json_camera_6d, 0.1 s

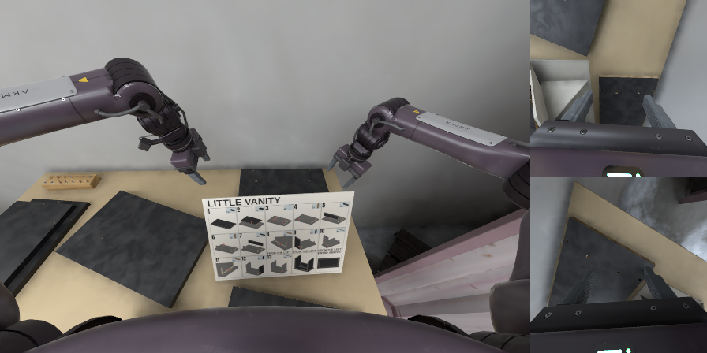R 283 0 685, -15 57 80, 56 72 -41, 80. L -193 -23 556, 16 51 85, -3 -86 52, 80. Base. Head 0 50. Camera 1429, 0 -64 -77
{"right": {"position": [0.283, 0.000, 0.685], "rotation": [0.817, -0.384, 0.430, 0.556, 0.724, -0.409], "gripper": 0.080}, "left": {"position": [-0.193, -0.023, 0.556], "rotation": [-0.987, 0.105, 0.124, -0.026, -0.855, 0.517], "gripper": 0.080}, "base": [0.000, 0.000, 0.000], "head": [-0.001, 0.871]}

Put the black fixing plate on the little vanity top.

{"right": {"position": [0.281, 0.001, 0.688], "rotation": [0.796, -0.409, 0.446, 0.584, 0.712, -0.391], "gripper": 0.080}, "left": {"position": [-0.191, -0.021, 0.562], "rotation": [-0.986, 0.070, 0.152, 0.017, -0.860, 0.511], "gripper": 0.080}, "base": [0.000, 0.000, 0.000], "head": [-0.001, 0.871]}
